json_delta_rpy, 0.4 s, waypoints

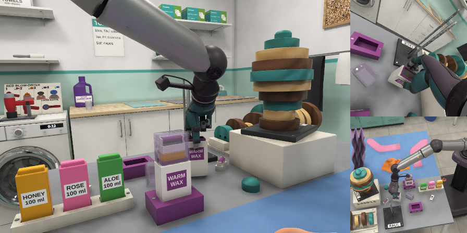R 677 -324 98, 0 0 -100, 92 40 0, 32, tips 15 25 124, 24 72 125, 7 72 125, -10 40 63, -21 40 57. Camera 90 -460 270, 94 30 -16, 30 -95 -4

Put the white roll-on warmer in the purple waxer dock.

{"arm": {"position": {"x": -3.6, "y": 23.1, "z": 74.6}, "rotation": {"roll": -0.4, "pitch": -2.5, "yaw": 5.9}, "grip": 0.18, "thumb": {"thumb_x": 3.0, "thumb_y": 28.7, "thumb_z": -9.8}, "index": {"index_x": -1.9, "index_y": -16.5, "index_z": -3.5}, "middle": {"middle_x": -0.7, "middle_y": -15.5, "middle_z": -4.5}, "ring": {"ring_x": 0.0, "ring_y": 0.0, "ring_z": -3.9}, "little": {"little_x": 0.1, "little_y": 0.1, "little_z": -3.2}}}
